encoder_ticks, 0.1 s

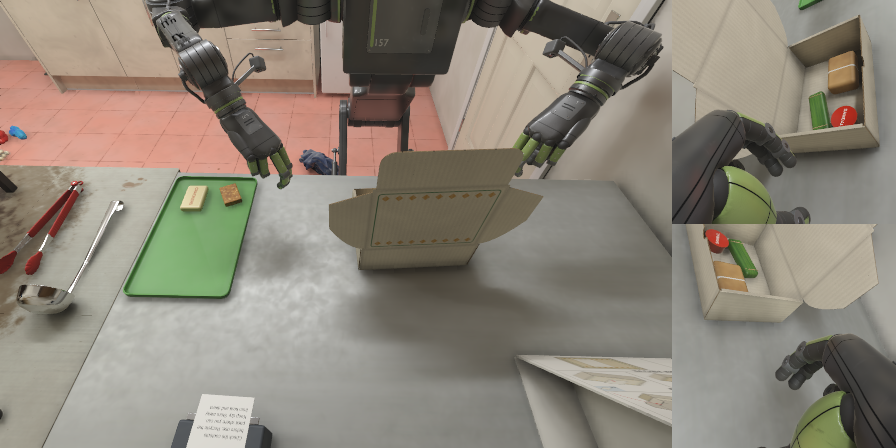R joints 79 77 -78 109 102 -56 -23, 446 -293 135, 1 0 -100, 62 78 1, 62, tips 15 8 125, 24 85 125, 6 85 125, -10 41 66, -21 39 59. L joints 64 63 -51 113 91 -70 -11, 454 215 174, 3 -1 -100, -57 82 -2, 36, tips 15 -21 125, 24 -72 125, 6 -72 125, -10 -40 66, -21 -39 59. Torso joints 379. Base. Camera 952 -154 588, -63 0 -77, -1 100 1
2945,2920,1157,3290,3204,1405,1782,62,15,8,125,24,85,125,6,85,125,-10,41,66,-21,39,59,2774,2762,1465,3329,3078,1249,1922,36,15,-21,125,24,-72,125,6,-72,125,-10,-40,66,-21,-39,59,379,0,0,2048

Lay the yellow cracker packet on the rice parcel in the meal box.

2922,2944,1189,3159,3373,1274,1438,62,15,8,125,24,85,125,6,84,125,-10,41,65,-21,39,59,2774,2762,1465,3328,3078,1249,1922,35,15,-22,125,24,-72,125,6,-72,125,-10,-40,66,-21,-39,59,379,0,0,2048
